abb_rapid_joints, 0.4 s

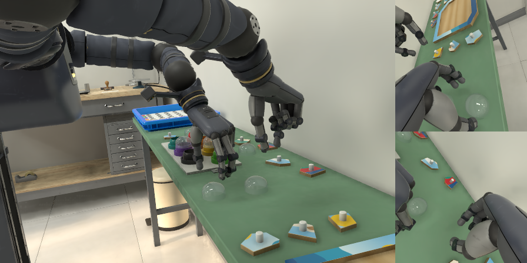R joints 109 82 -117 122 76 -47 21, 470 -310 138, 0 0 -100, 91 42 0, 12, tips 15 28 124, 15 66 125, 7 44 74, -10 41 66, -21 39 60. L joints 81 0 -100 99 55 -52 43, 388 -200 67, 0 0 -100, -39 92 0, 64, tips 15 -7 124, 24 -87 126, 6 -86 125, -10 -40 66, -22 -39 60. Torso joints 665. Base. Camera 179 -829 301, 27 94 -22, 95 -30 -8
T_ROB_R: MoveAbsJ [108.8,81.7,-116.5,122.2,75.6,-46.7,20.6], vmax, fine, tool0;
T_ROB_R: g_MoveTo 12.2;
T_ROB_R: Set_thumb [14.9,27.6,124.2];
T_ROB_R: Set_index [15.0,65.9,125.5];
T_ROB_R: Set_middle [6.7,43.7,74.3];
T_ROB_R: Set_ring [-10.0,40.6,66.3];
T_ROB_R: Set_little [-21.1,38.9,59.7];
T_ROB_L: MoveAbsJ [80.9,0.3,-99.7,98.9,55.1,-52.3,42.7], vmax, fine, tool0;
T_ROB_L: g_MoveTo 63.9;
T_ROB_L: Set_thumb [15.3,-7.2,124.4];
T_ROB_L: Set_index [24.0,-86.5,125.6];
T_ROB_L: Set_middle [5.9,-85.7,125.3];
T_ROB_L: Set_ring [-9.8,-39.9,66.0];
T_ROB_L: Set_little [-21.6,-38.9,59.5];
Set_torso [664.7];
Set_base [0.0,0.0,0.0];

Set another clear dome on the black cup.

T_ROB_R: g_MoveTo 12.7;
T_ROB_R: Set_thumb [15.2,27.9,124.6];
T_ROB_R: Set_index [15.0,66.0,125.4];
T_ROB_R: Set_middle [6.6,43.7,74.5];
T_ROB_R: Set_ring [-10.1,40.7,66.5];
T_ROB_R: Set_little [-20.8,38.8,59.6];
T_ROB_L: MoveAbsJ [75.9,0.2,-102.6,96.4,49.6,-49.6,43.1], vmax, fine, tool0;
T_ROB_L: g_MoveTo 64.1;
T_ROB_L: Set_thumb [15.3,-7.1,124.4];
T_ROB_L: Set_index [23.9,-86.7,125.6];
T_ROB_L: Set_middle [5.9,-85.9,125.3];
T_ROB_L: Set_ring [-9.8,-39.8,65.9];
T_ROB_L: Set_little [-21.2,-39.1,59.0];
